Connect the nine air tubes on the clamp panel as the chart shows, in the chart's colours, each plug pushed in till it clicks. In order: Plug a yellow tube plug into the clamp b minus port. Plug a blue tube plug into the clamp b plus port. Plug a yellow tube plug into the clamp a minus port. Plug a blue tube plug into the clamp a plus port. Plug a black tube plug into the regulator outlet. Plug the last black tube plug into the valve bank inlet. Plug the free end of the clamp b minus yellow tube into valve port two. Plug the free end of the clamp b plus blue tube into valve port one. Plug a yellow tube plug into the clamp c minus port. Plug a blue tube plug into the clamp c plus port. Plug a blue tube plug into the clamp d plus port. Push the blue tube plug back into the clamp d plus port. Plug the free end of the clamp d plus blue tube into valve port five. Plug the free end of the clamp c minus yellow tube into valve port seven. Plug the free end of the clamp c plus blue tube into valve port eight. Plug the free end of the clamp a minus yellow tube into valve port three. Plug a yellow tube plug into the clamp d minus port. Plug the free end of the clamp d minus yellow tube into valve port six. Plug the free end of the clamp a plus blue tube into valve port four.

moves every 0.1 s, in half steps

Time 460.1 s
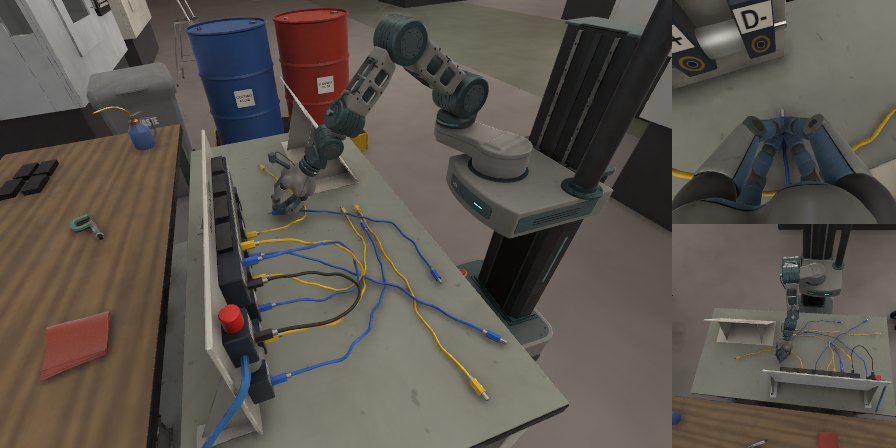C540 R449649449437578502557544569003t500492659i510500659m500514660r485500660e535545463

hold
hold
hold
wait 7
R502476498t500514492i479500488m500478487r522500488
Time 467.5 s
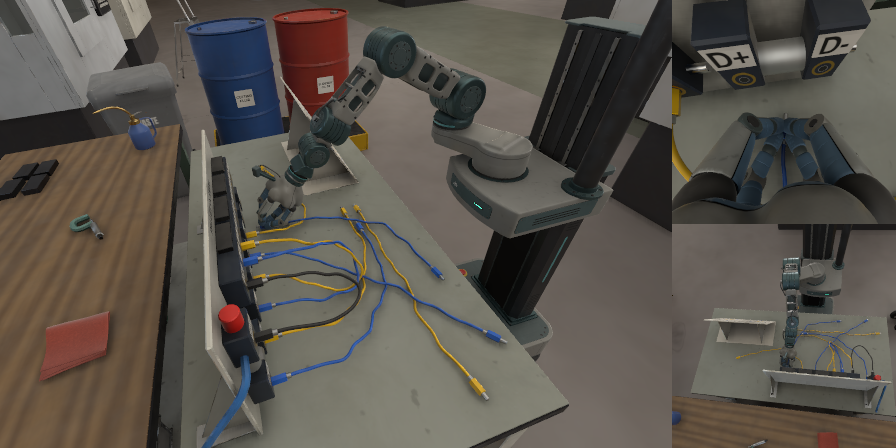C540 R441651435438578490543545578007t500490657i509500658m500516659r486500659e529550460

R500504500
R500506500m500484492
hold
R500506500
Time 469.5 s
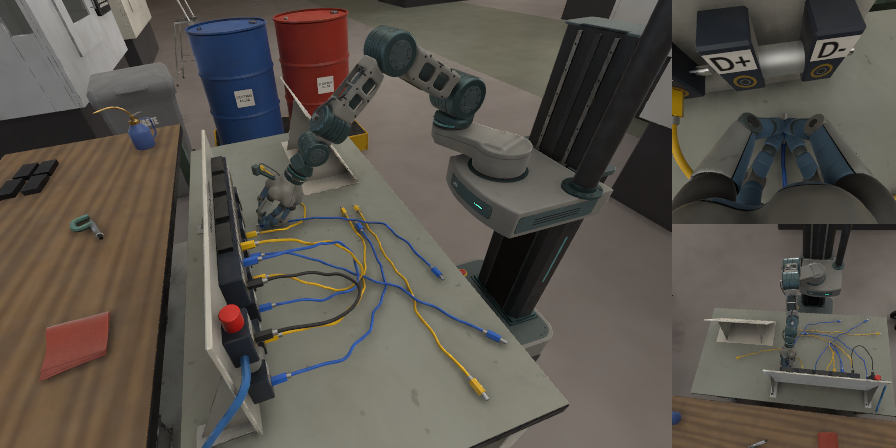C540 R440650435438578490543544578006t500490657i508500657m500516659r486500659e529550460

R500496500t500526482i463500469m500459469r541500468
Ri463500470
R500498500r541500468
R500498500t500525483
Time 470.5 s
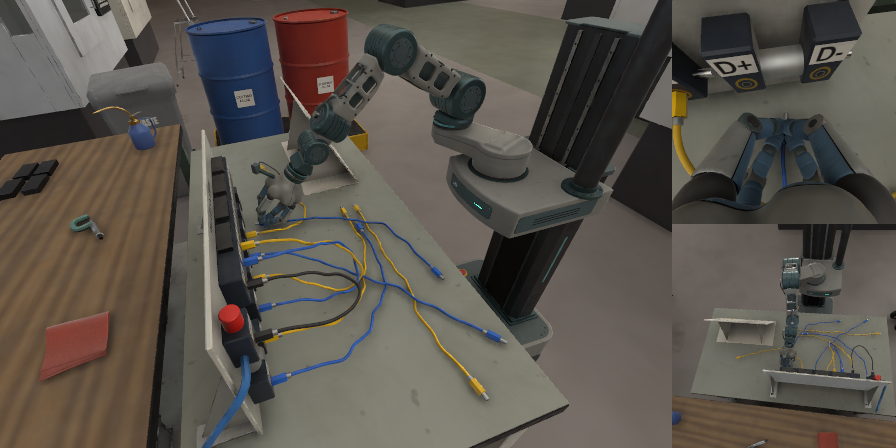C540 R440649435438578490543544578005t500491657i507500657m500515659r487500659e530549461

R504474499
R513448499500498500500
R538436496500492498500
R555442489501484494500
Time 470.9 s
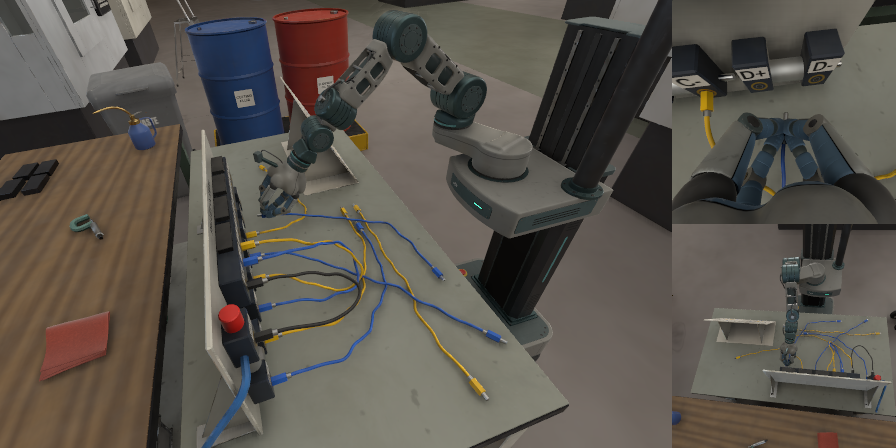C540 R446639434439578488541544580005t500491657i507500657m500515659r487500659e535543463

R520446474501480494500
R472456459501480494500
R456482466501488494500
R473504482501494496500
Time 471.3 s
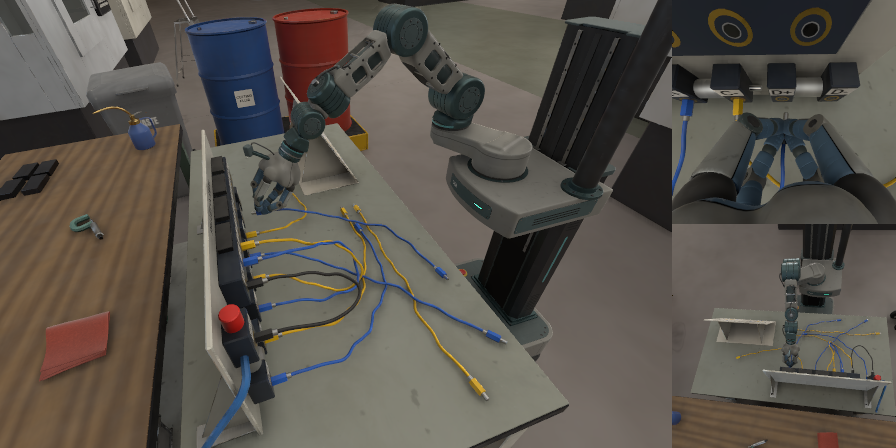C540 R442633428444581482533542585005t500491657i507500657m500515659r487500659e535540463

R489510496
R492508498
hold
R498502498
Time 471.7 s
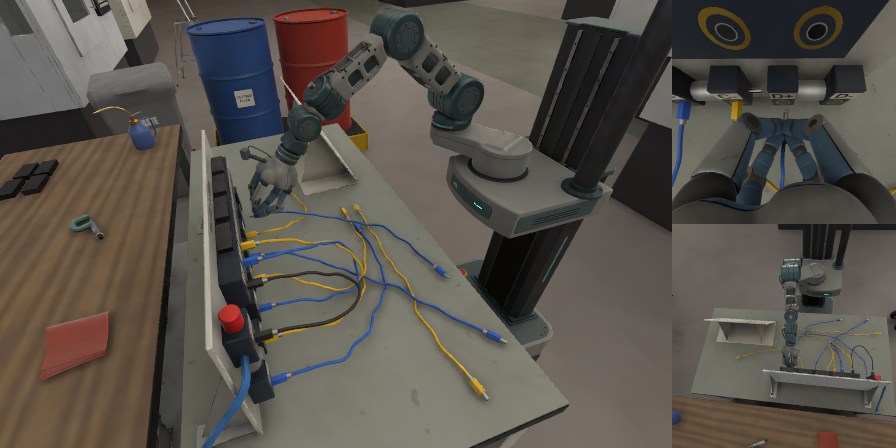C540 R441634427444581482533542585005t500491657i507500657m500515659r487500659e533542462

R500500500
hold
hold
R500500500
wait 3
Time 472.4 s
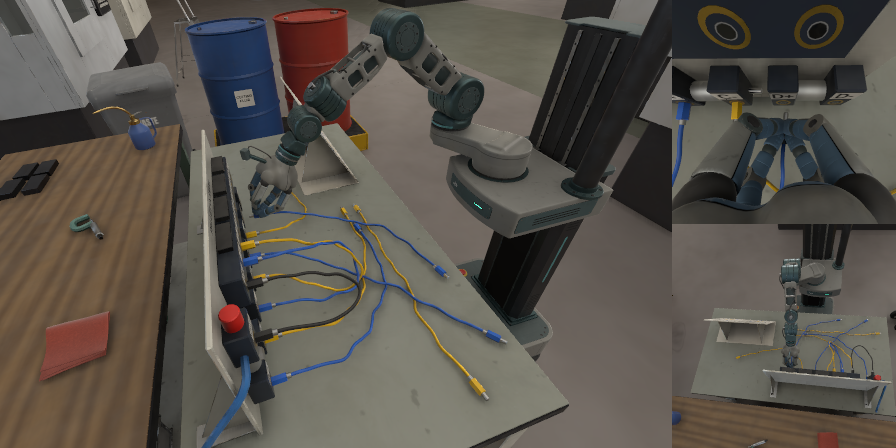C540 R441634427444581482533542585005t500491657i507500657m500515659r487500659e533542462

R491498496500494500500
R483498492500490500500
R479500492500492498500
R479500492
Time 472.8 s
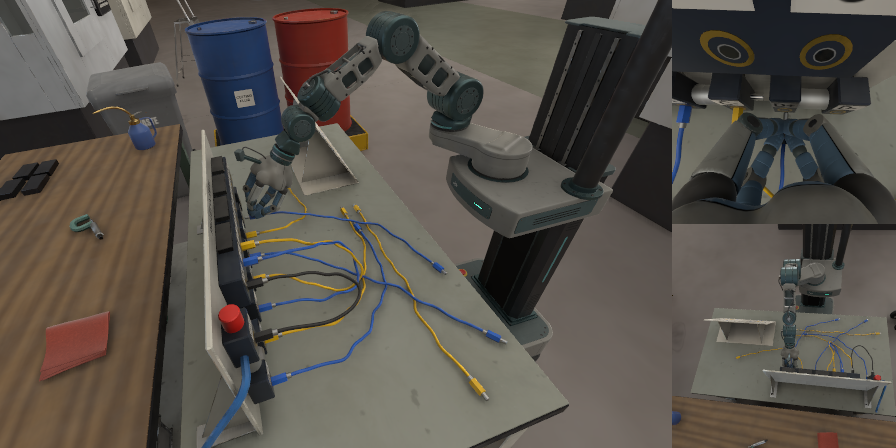C540 R438634426446581479529541586005t500491657i507500657m500515659r487500659e531543462

R481498492500498500500
R483500494
R486498497
hold
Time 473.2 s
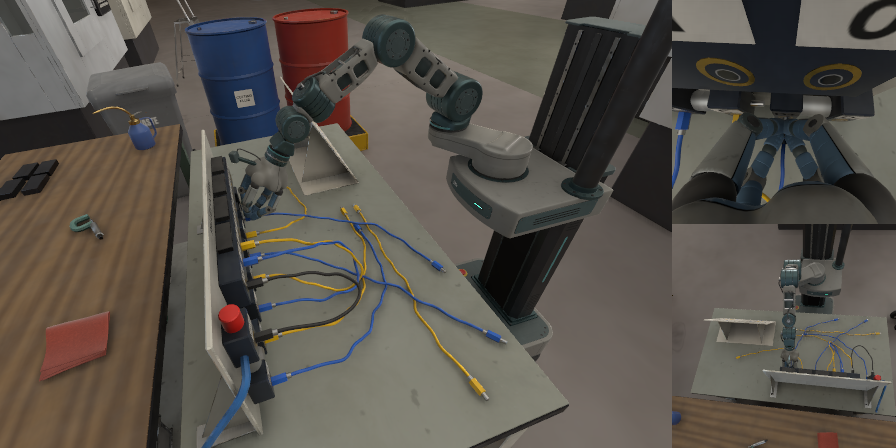C540 R435634425446582479528541587005t500491657i507500657m500515659r487500659e528545461

hold
R494498499
hold
R490498498
R484498497
R479496494500500502500
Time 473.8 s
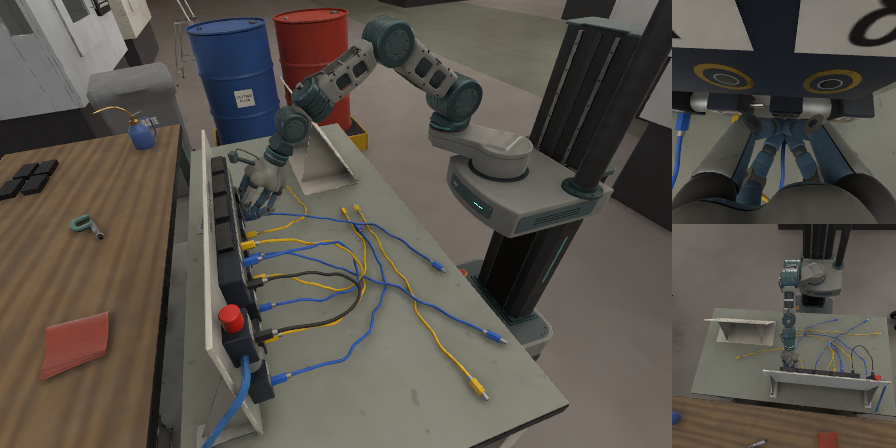C540 R435634425447582479529541587005t500491657i507500657m500515659r487500659e528545461

R475494493500500500500e487514495
R479496494500500502500e492516498
R481496494498500508500e500508500
R483496494494500517500
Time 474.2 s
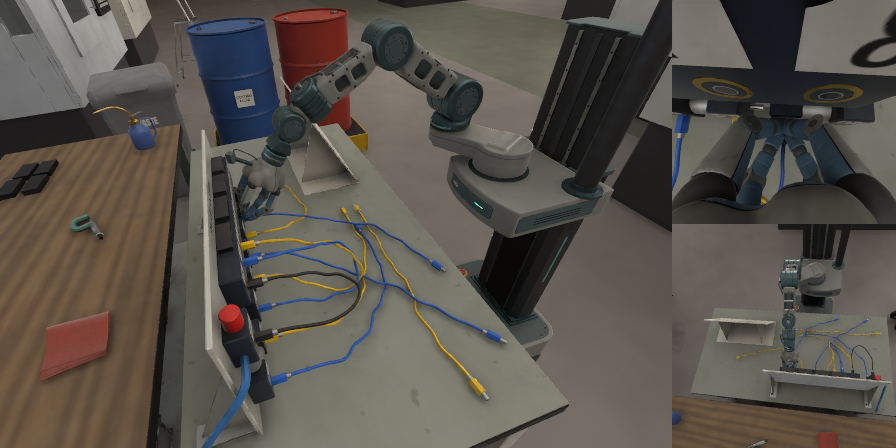C540 R434634424447582479528541587005t500491657i507500657m500515659r487500659e527547461

R484498497491500525500
R486498497490502530500
R488498498489502532500
R492498498490500527500
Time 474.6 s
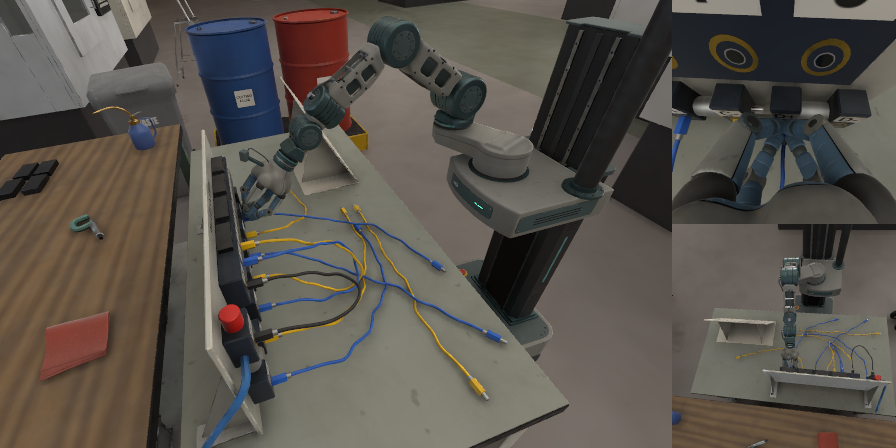C540 R435634425433570474520550584005t500491657i507500657m500515659r486500659e531546463

R494498499
R494496499
hold
R495496497
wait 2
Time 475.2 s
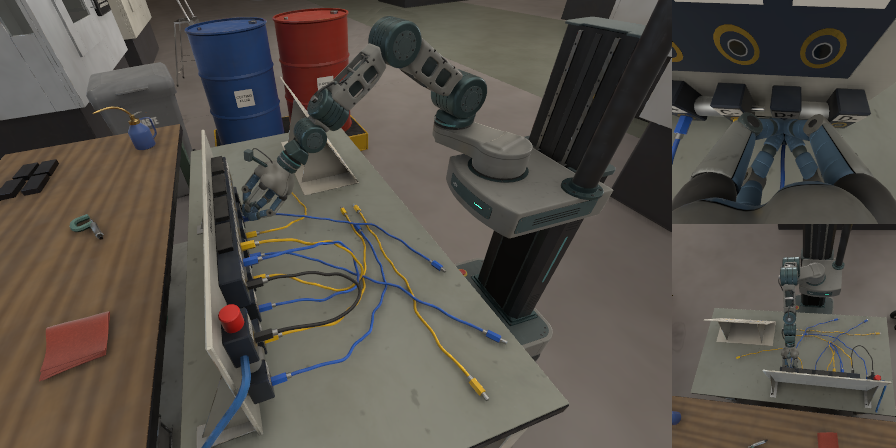C540 R435634425431568473519552583005t500491657i507500657m500515659r486500659e532546464

Rt500521485i468500474m500463473r537500472
R496496499t500507493i486500488m500481486r519500485
Rt500489499i510500498m500502496r496500496
R500496500t500484502i519500501m500511499r488500499
Rm500512500r487500500
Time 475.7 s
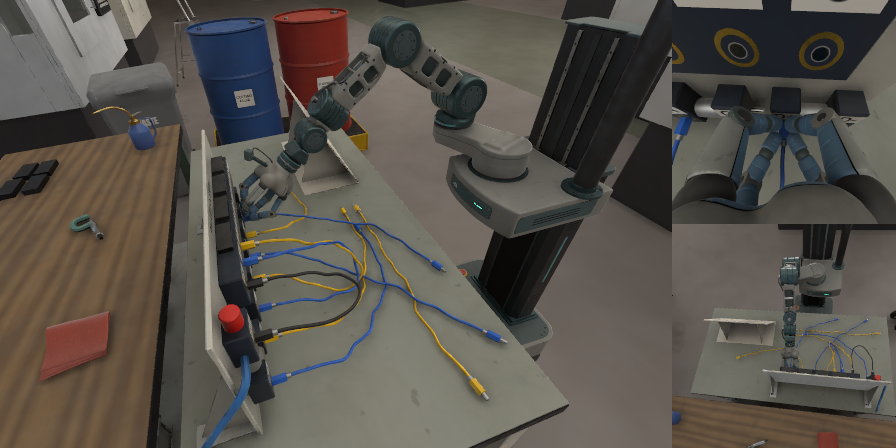C540 R435634425431567473518552583021t500481656i517500655m500521656r480500657e532546464

R504498501t500489503r487500501
R502494498t500491502i510500502m500503501r496500500
R504490501t500492501i510500502
R510482502t500493501i509500502r502500500
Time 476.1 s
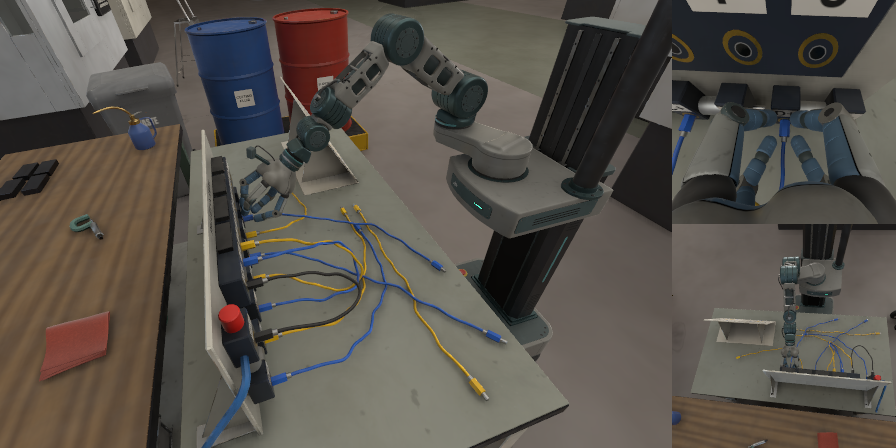C540 R436633425430566473518553583036t500472657i526500656m500527658r472500657e534545464

R515476505t500495501i507500502m500499500
R523468507t500503499i497500499m500494498r504500498
R530462510t500511496i484500494m500486494r513500494
R538464512500502498500t500518492i474500488m500477488r522500489
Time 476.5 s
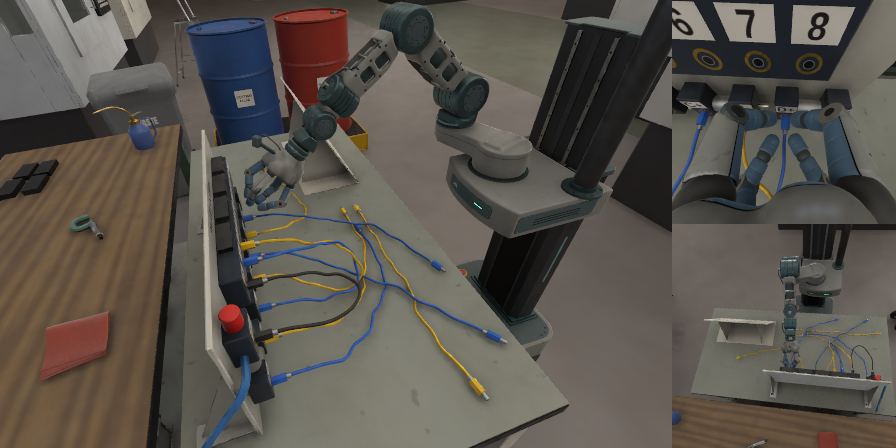C540 R440626426430566473518553583028t500475656i524500656m500521656r478500655e539540467

R544472515500504498500t500500501i499500500m500501500r500500501
R552476515501506496500t500493504i511500505m500513505r489500505
R556476518501506496500
R546480516501504496500r492500503
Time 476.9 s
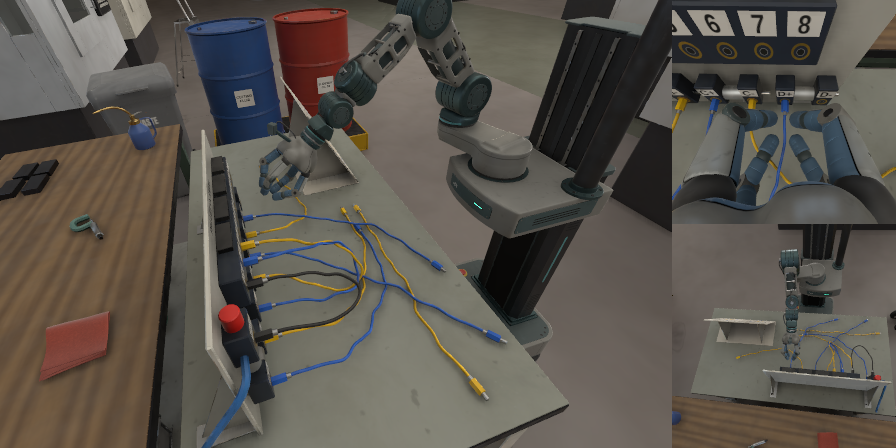C540 R452620431430568476522552582031t500475657i524500657m500525656r476500656e549533469

R530486510
R515492505500502498500m500501501
R509496504
hold
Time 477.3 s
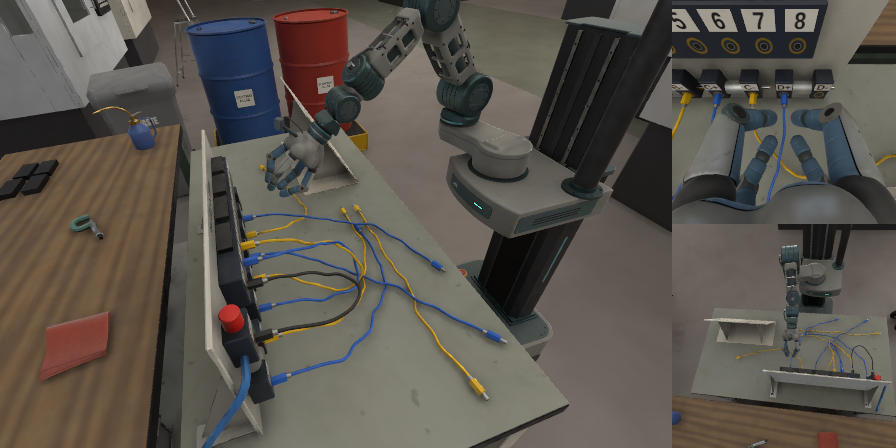C540 R456619432431568477523552582033t500474657i526500657m500527658r474500657e553531471

R502498500
hold
hold
hold
R530500502500490498500
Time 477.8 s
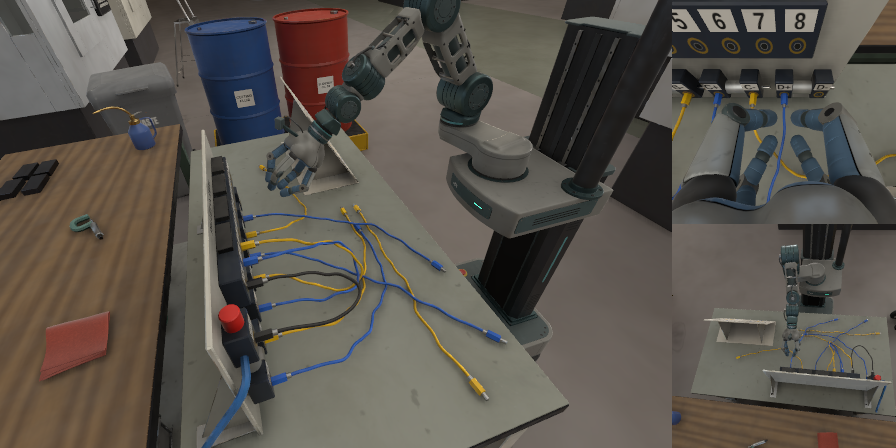C540 R456618432431568477524552582033t500474657i526500657m500527658r474500657e553530471

R561498503502478498500
R583498503500468498500
R590500500500462498500e552486544
R592502499500460498500e553488540
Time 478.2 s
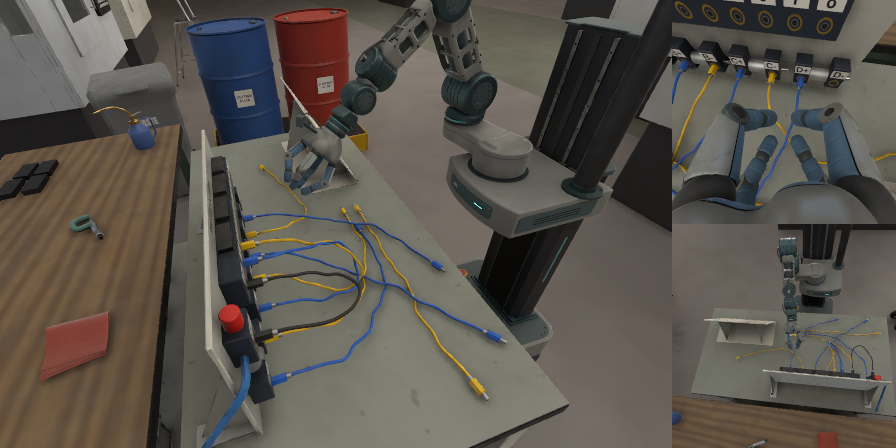C540 R471618432437569464507551586033t500474657i526500657m500527658r474500657e562527478

R593500497500460498500e546490536
R589500494500460498500e537490530
R586506491501460496500e527492526
R584506489501458496500e520496521
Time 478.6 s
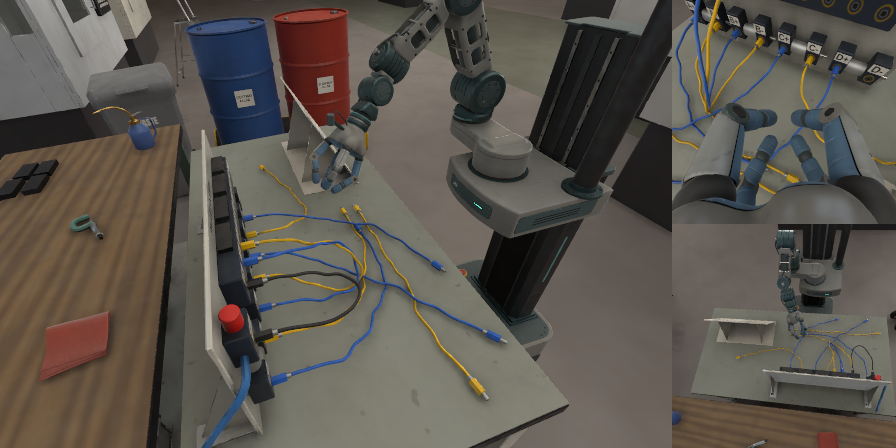C540 R488618431448570451486550586033t500474657i526500657m500527658r474500657e571525484

R582508489501458496500e519502518
R581510486500460498500e511502515
R579514486500460498500
R573516483501460496500
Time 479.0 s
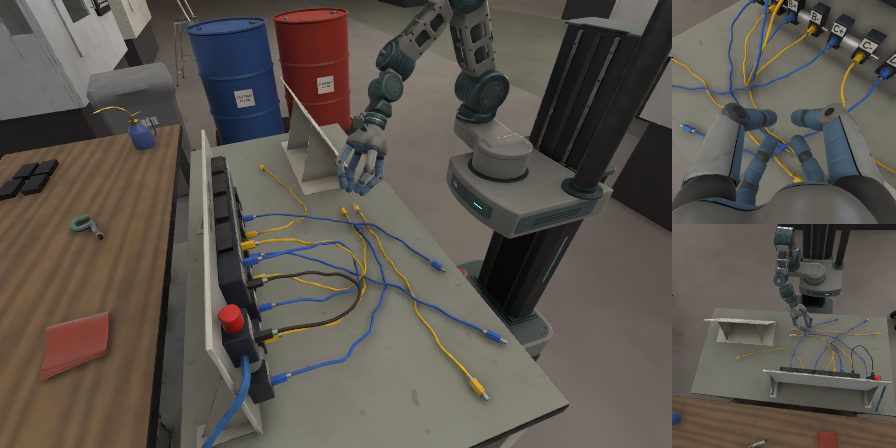C540 R508621428467571438460549577033t500474657i526500657m500527658r474500657e574525487

R572516480503460496500
R570518478502460498500
R566522477502460498500
R564524477500460498500
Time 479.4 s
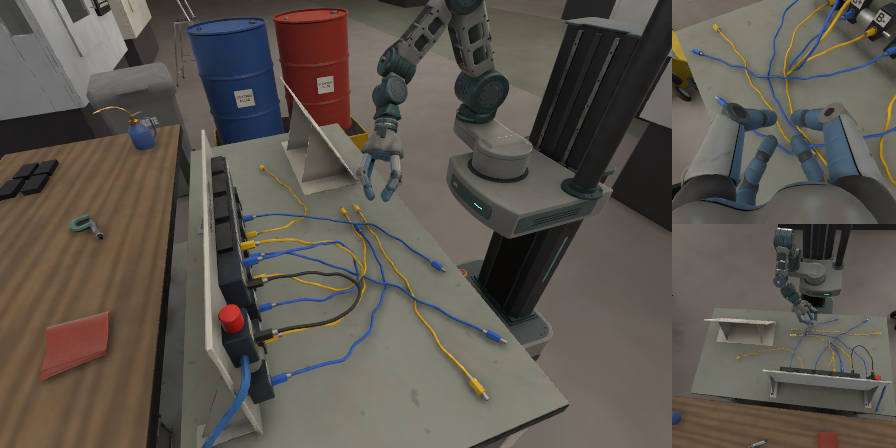C540 R523625423486573433440548564033t500474657i526500657m500527658r474500657e572525487

R563526474500460498500
R559526472502460498500
R556528469502460498500
R554530466502460500500
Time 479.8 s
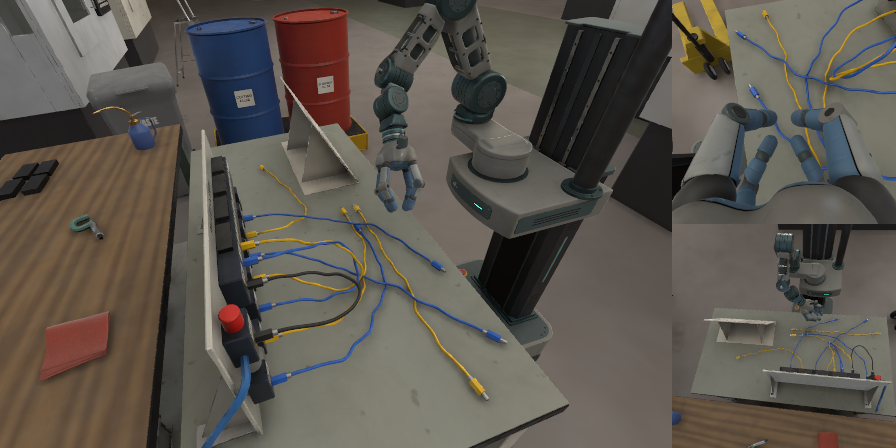C540 R536630417506573432425548545033t500474657i526500657m500527658r474500657e566528484

R550528468502462500500e470520469
R539522471502470500500e477518473
R528516481502480500500e486510481
R515510489500488500500
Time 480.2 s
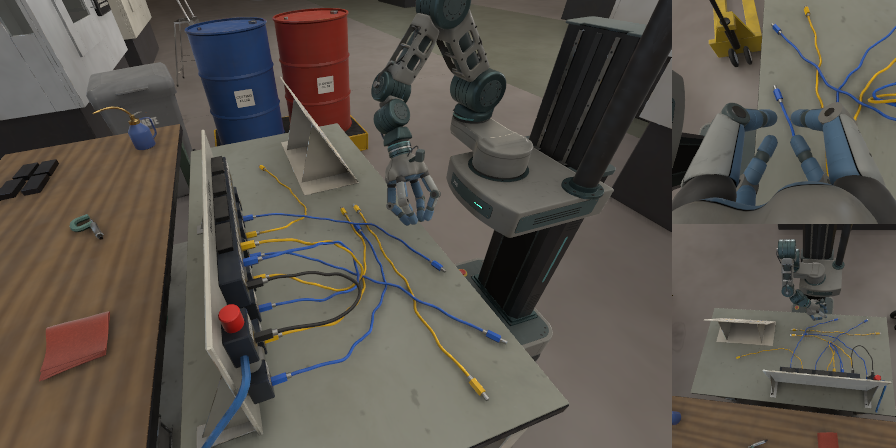C540 R545635412521575437416547528033t500474657i526500657m500527658r474500657e561531478

R508504493
R505500497500498500500
R502502498
hold
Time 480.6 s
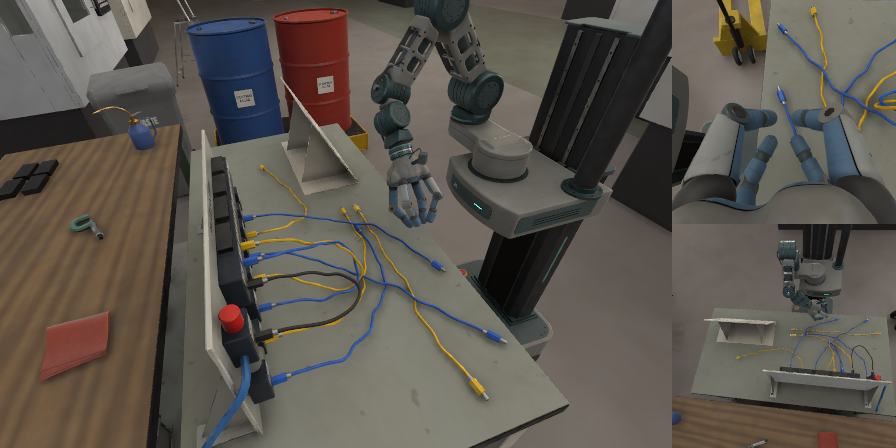C540 R546636411522574437415547526033t500474657i526500657m500527658r474500657e560531477

hold
hold
R507508477502488500500
R516516454504478501500
